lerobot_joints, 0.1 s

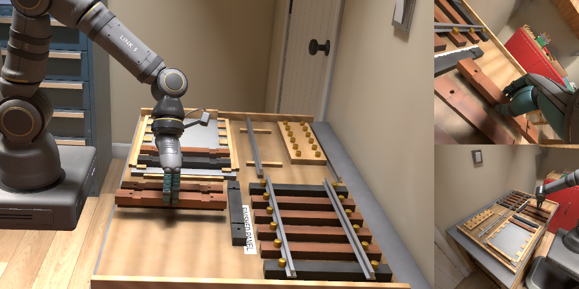R joints -1 4 -12 124 -45 54 107, 385 -161 69, 0 1 -100, 1 -100 -1, 21, tips 13 26 106, 19 60 108, 3 59 108. Torso joints 463. Base. Camera 406 -1036 578, 6 91 -41, 100 -4 6
{"j1.pos": -1.2, "j2.pos": 3.9, "j3.pos": -11.9, "j4.pos": 124.4, "j5.pos": -45.4, "j6.pos": 53.5, "j7.pos": 107.4, "grip.pos": 26, "thumb_x.pos": 13.1, "thumb_y.pos": 25.7, "thumb_z.pos": 105.7, "index_x.pos": 18.6, "index_y.pos": 59.7, "index_z.pos": 107.8, "middle_x.pos": 2.8, "middle_y.pos": 59.0, "middle_z.pos": 108.1, "t1.pos": 463.2, "forward.pos": 0.0, "left.pos": 0.0, "turn_left.pos": 0.0}

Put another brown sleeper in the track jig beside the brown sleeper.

{"j1.pos": -6.2, "j2.pos": 0.3, "j3.pos": -7.0, "j4.pos": 123.0, "j5.pos": -40.4, "j6.pos": 62.1, "j7.pos": 110.2, "grip.pos": 8, "thumb_x.pos": 12.9, "thumb_y.pos": 40.2, "thumb_z.pos": 101.7, "index_x.pos": 18.3, "index_y.pos": 53.2, "index_z.pos": 106.8, "middle_x.pos": 3.2, "middle_y.pos": 51.3, "middle_z.pos": 105.9, "t1.pos": 463.2, "forward.pos": -0.1, "left.pos": 0.1, "turn_left.pos": 0.0}
